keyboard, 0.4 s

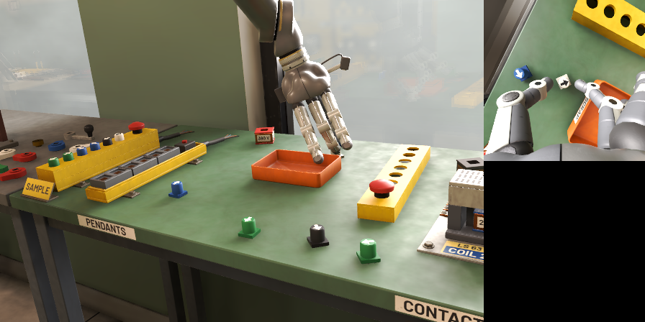R 162 332 1051, 37 93 -10, -14 -6 -99, 40, tips 0 -33 176, 30 125 157, 0 30 178, -30 121 160. Base. Camera 371, -3 32 95, 100 10 0

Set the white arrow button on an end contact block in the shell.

> d1 f5 x28 thumb 0 6 -3 index 0 -3 3 middle 0 -9 -3 ring 0 -2 3
